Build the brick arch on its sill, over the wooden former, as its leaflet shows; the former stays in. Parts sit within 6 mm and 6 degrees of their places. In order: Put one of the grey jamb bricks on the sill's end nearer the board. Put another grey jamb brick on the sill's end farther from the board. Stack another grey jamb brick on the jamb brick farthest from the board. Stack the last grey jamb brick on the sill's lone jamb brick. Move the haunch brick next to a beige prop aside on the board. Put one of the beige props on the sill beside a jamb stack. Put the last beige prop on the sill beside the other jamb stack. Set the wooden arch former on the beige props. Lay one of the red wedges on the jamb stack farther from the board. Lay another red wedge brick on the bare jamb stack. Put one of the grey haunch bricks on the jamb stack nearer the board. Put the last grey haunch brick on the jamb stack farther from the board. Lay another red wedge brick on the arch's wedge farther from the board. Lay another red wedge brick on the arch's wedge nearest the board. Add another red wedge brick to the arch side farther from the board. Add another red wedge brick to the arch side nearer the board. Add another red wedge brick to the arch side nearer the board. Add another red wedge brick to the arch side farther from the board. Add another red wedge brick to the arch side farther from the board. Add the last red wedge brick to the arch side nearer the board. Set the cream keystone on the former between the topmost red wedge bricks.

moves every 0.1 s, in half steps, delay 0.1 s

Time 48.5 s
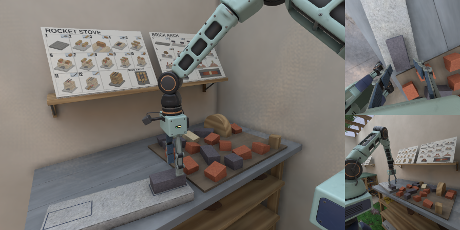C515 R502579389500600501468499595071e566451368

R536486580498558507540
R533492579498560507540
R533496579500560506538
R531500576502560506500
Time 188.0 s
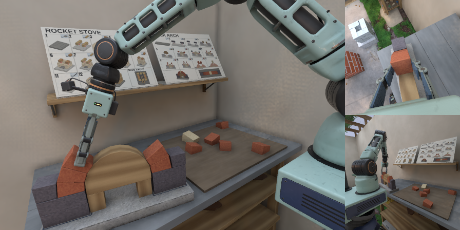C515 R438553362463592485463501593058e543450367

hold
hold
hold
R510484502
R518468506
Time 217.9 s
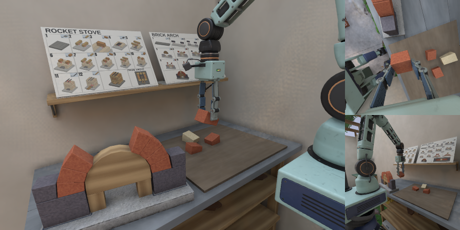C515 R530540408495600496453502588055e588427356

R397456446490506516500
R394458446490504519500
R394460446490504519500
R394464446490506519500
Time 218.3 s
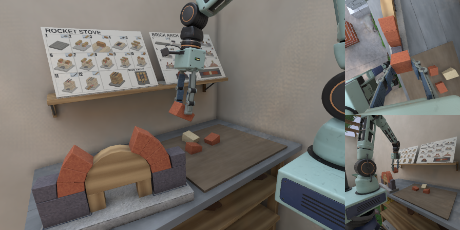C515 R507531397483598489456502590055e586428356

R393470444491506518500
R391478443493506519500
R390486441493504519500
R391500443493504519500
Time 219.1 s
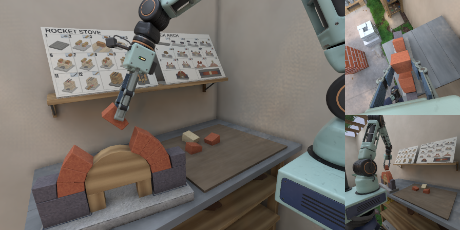C515 R461528372458589481462502593055e570433364

R447548471499502508500
R466536484
R481526493501500504500
R492518496
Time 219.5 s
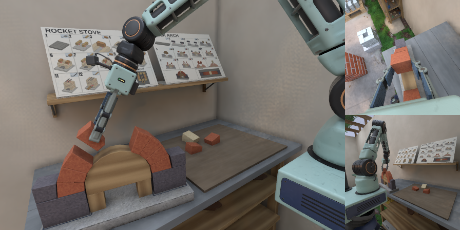C515 R448539365453586481464501593055e560439367

R496512498
R497506500
hold
hold
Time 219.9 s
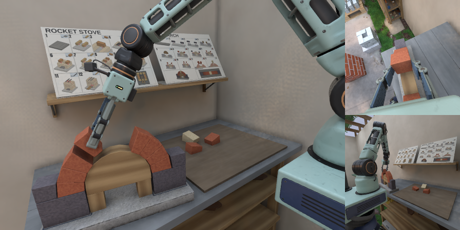C515 R447542364452586481463500593055e558440368

hold
hold
R494510500
R489522499
R490524498
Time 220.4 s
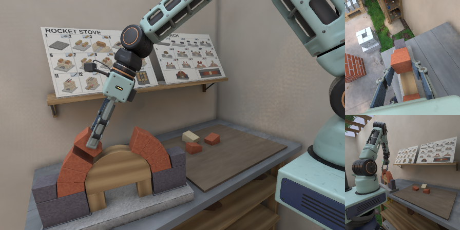C515 R446543365452586481463500593055e557441368

R495520497
R497512497
R497506500
R498504501
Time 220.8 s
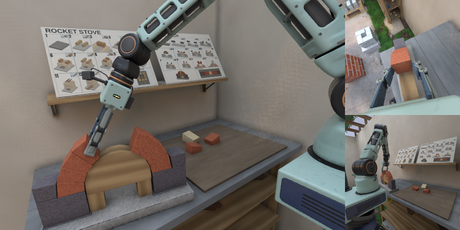C515 R444547364452586481463500593055e554443369

R497504500497502500516
hold
R500504500500500500500
hold
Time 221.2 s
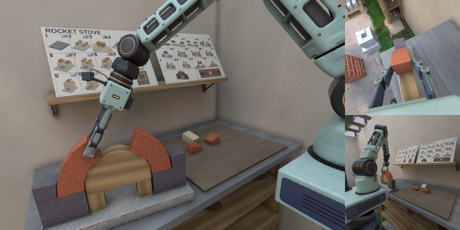C515 R444548364452586481464501593071e554443370

hold
hold
R508482504
R519464507e525480487
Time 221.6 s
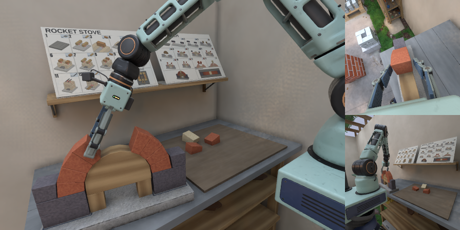C515 R444548364452586481464501593071e554443370

R530452511
R535448517
R545446538501500492500
R559452557504498483500
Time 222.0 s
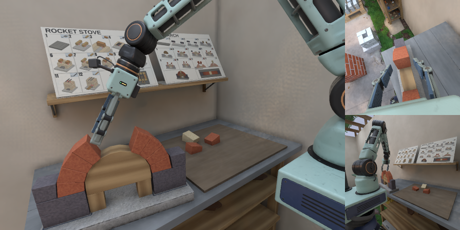C515 R450538367452586481464500593071e561438367

R569466578508496475500
R573484590508496469500
R576504596510496465500
R577522594512496464500
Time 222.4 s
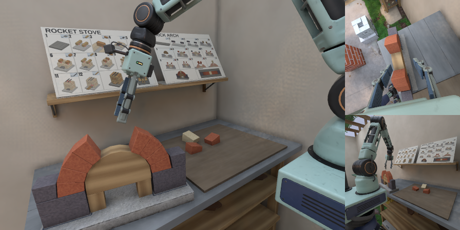C515 R465530382467593485462502593071e567435366

R576536596514496464500
R574544594517496465500
R572552591517496465500
R569558588516496466500
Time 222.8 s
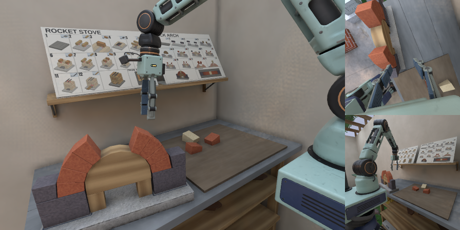C515 R481537403492599493460503592071e563439371

R565562586517496467500
R565566586518496469500
R564566582518496469500
R564568582518496469500
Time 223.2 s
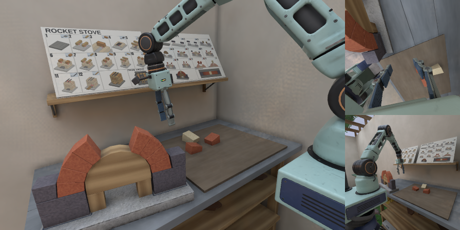C515 R496550421516599505458503591071e556446378

R561572582518496472500
R559574579516496473500
R556576576516496476500
R552576571516496479500
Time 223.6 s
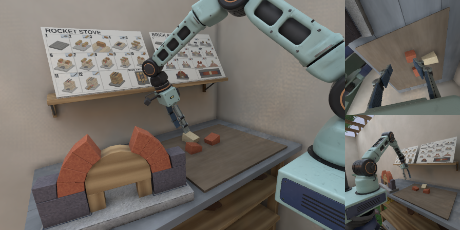C515 R511565439538591516456502590071e547456384

R543566558513498481500
R533556545510498487500
R519542529508498494500
R513530515505498496500
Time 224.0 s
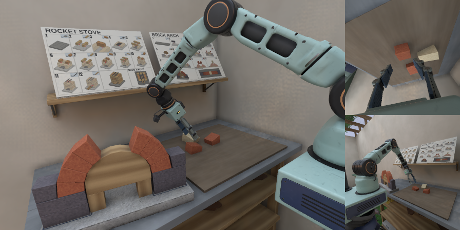C515 R521581452550583525454501589071e540469390

R506518508
R502512506
hold
hold
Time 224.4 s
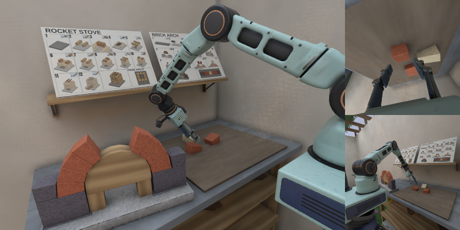C515 R522585454551582526454500589071e539471391

R500500500
hold
R500504500
R500516500
R498530501500500497500
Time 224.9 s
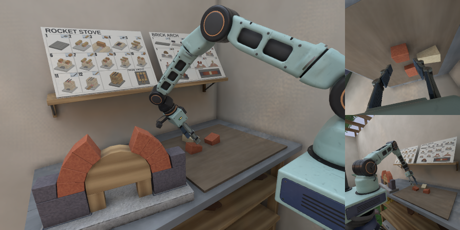C515 R522585454551582527454500589071e539471391

R498538501
R500538500
R500526500
R500516500
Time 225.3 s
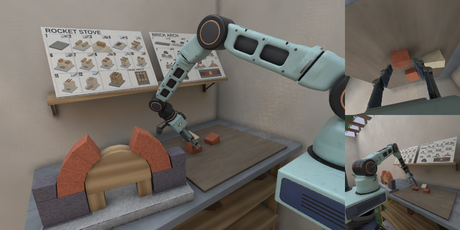C515 R522592454552581526454501589071e536477392

R498508501
R500504500
hold
R499500498500500500475
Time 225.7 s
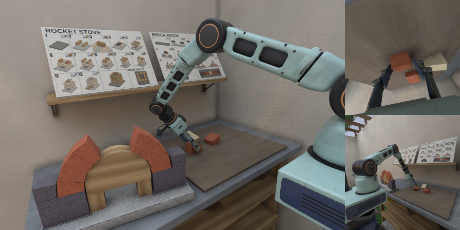C515 R522595454552581527454501589071e536478393

hold
R500500500
hold
hold
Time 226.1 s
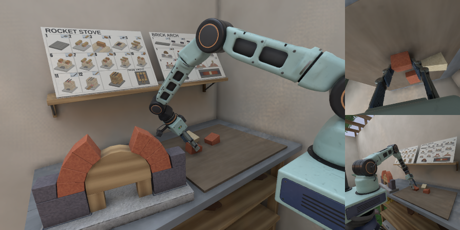C515 R522595454552581527454501589056e536478393

hold
hold
hold
R500480500
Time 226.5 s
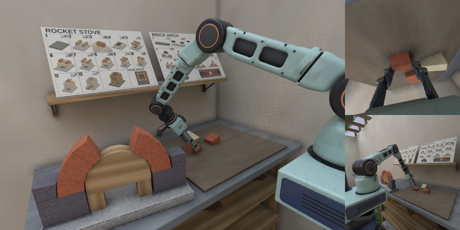C515 R522595454552581527454501589055e536478393

R502458499
R495436491500500503500
R486422480497500505500
R473410465495502510500
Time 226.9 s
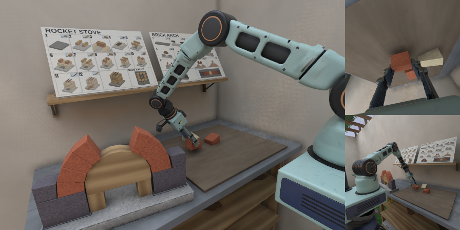C515 R522587453551582527454500589055e538473391

R465404449490502513500
R456406435487502519500
R453410432487504522500
R450414432487504522500
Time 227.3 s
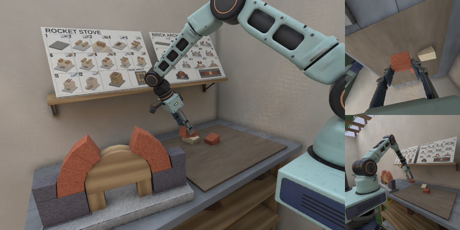C515 R514567443541589521454500589055e546458384

R446416427484502524500
R444420424484502527500
R444422424485504529500
R441426421485504529500
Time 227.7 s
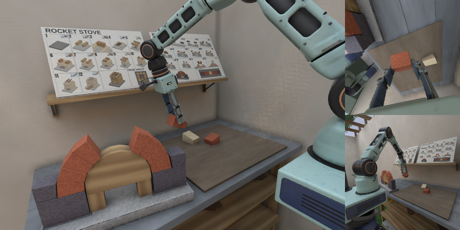C515 R502548427524596511456501590055e555446377

R437428420483504530500
R436432418483504530500
R435438416485504531500
R431448412483504533500
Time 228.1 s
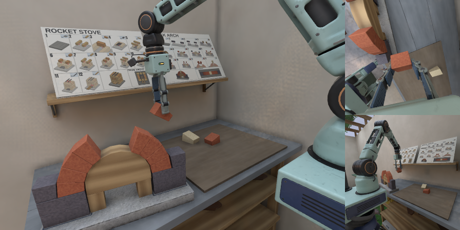C515 R489533410502600499458502591055e563439371

R428456409483504533500
R423472408484504534500
R421490407487504534500
R424512410489504533500
